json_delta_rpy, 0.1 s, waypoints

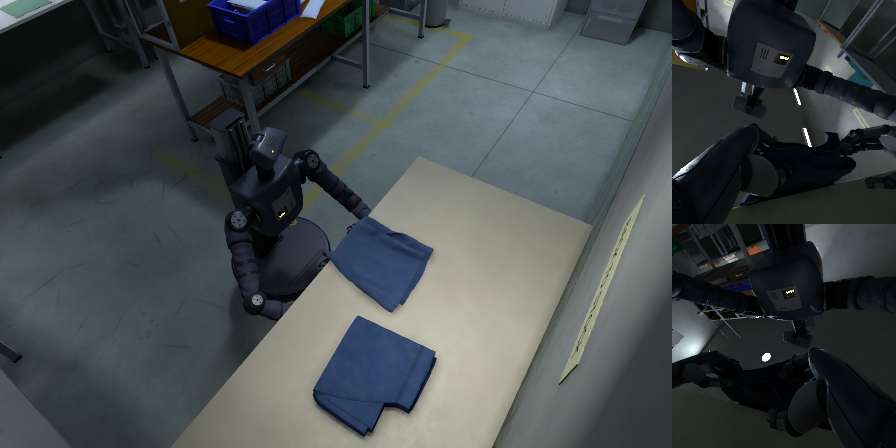R 477 -99 660, 16 77 62, -97 0 26, 46, tips 15 16 124, 21 77 125, 4 77 125, -12 78 122, -27 80 109. L 467 29 691, 18 -82 55, 95 0 -31, 0, tips 15 -45 121, 19 -61 126, 3 -59 126, -13 -53 122, -27 -54 109. Base. Camera 1152 -858 2147, -42 48 -77, 80 59 -7

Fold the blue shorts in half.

{"right": {"position": {"x": -0.5, "y": 15.8, "z": 3.9}, "rotation": {"roll": 0.0, "pitch": -0.1, "yaw": 0.0}, "thumb": {"thumb_x": 0.0, "thumb_y": -1.1, "thumb_z": 0.1}, "index": {"index_x": 0.0, "index_y": 0.7, "index_z": 0.0}, "ring": {"ring_x": 0.0, "ring_y": -0.2, "ring_z": 0.0}, "little": {"little_x": -0.1, "little_y": 0.7, "little_z": 0.1}}, "left": {"position": {"x": -0.5, "y": 0.5, "z": 0.4}, "thumb": {"thumb_x": 3.5, "thumb_y": -21.8, "thumb_z": -11.1}, "index": {"index_x": 0.3, "index_y": 20.0, "index_z": -7.9}, "middle": {"middle_x": 0.9, "middle_y": 9.8, "middle_z": -4.5}, "ring": {"ring_x": 0.1, "ring_y": 0.7, "ring_z": -0.3}, "little": {"little_x": 0.1, "little_y": 0.0, "little_z": 0.0}}, "base": {"forward": -0.6, "left": 0.0, "turn_left": 0.0}}
